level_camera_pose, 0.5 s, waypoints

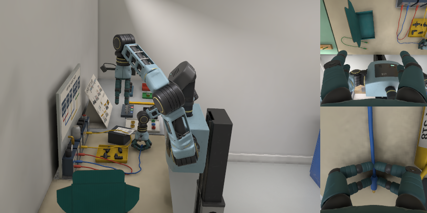R -50 1040 1971, 0 100 0, -99 0 10, 0, tips 19 -7 109, 19 9 109, -19 12 109, -19 -10 107. L -122 488 1392, 0 100 0, -3 0 100, 112, tips 19 66 131, 19 -66 131, -19 -66 131, -19 66 131. Base. Camera 1032, 2 35 94, 100 -6 0
R487760743500600500401500510000t500500500i500500500m500500500r500500500 L469622598500600500497500600112t500500500i500500500m500500500r500500500 B500500500

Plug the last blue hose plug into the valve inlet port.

R489739742500600500400500496000t500517482i500476472m500476472r500523475
